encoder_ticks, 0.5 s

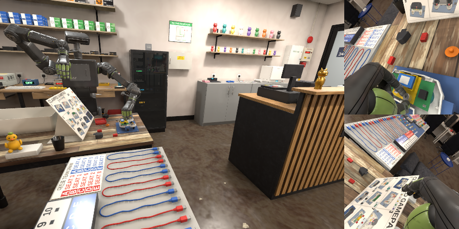R joints 142 24 -114 116 95 -69 87, 425 -44 1106, 0 0 -100, 100 0 0, 96, tips 15 -12 123, 21 106 124, 4 106 125, -13 107 122, -28 104 102. L joints 42 43 -31 74 72 -69 -37, 566 313 804, -1 2 -100, -72 70 2, 0, tips 15 -37 123, 16 -60 124, 7 -43 71, -10 -41 63, -21 -40 58. Torso joints 380. Base. Camera 1747 138 1244, -86 40 -32, 41 91 4
3665,2323,753,3362,3134,1268,3043,96,15,-12,123,21,106,124,4,106,125,-13,107,122,-28,104,102,2524,2535,1700,2891,2869,1263,1633,0,15,-37,123,16,-60,124,7,-43,71,-10,-41,63,-21,-40,58,380,0,0,2048

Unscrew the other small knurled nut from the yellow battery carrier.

3665,2324,752,3365,3132,1269,3044,96,15,-12,123,21,106,124,4,106,125,-13,107,122,-28,104,102,2415,2506,1769,3074,2509,1259,2181,0,17,-49,119,18,-50,120,7,-43,65,-10,-40,58,-21,-40,53,381,0,0,2048
